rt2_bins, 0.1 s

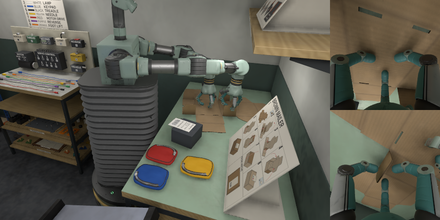R 645 -82 55, -4 0 -100, 6 100 0, 34, tips 0 -25 133, 22 13 132, -22 12 132. L 536 34 3, 3 -9 -100, 75 66 -4, 45, tips 0 31 132, 26 -16 131, -27 -15 132. Base. Camera 282 -1164 645, -1 87 -49, 100 2 1

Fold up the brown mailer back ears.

0 128 128 128 128 128 128 207 128 128 128 127 127 128 129 128 128 128 128 128 128 128 128 172 128 128 128 128 128 128 128 128 128 128 128 128
